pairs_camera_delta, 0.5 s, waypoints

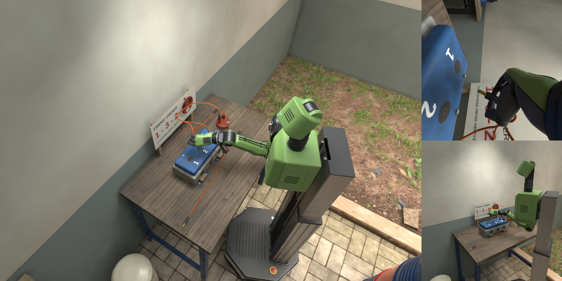R -105 -7 1505, -63 -18 76, -78 23 -59, 3, tips 18 34 106, 18 58 107, 6 46 62, -10 43 55. Base. Camera 1389, 1 -62 -78

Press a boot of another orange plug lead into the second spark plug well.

position x=+26 y=-6 z=+1 rotation rx=+20.3 ry=-5.7 rz=-5.3 grip=-3 thumb thumb_x=+1 thumb_y=+8 thumb_z=-4 index index_x=+2 index_y=-10 index_z=-5 middle middle_x=+0 middle_y=+0 middle_z=+0 ring ring_x=+0 ring_y=+0 ring_z=+0 | base forward=+0 left=+0 turn_left=+0.0
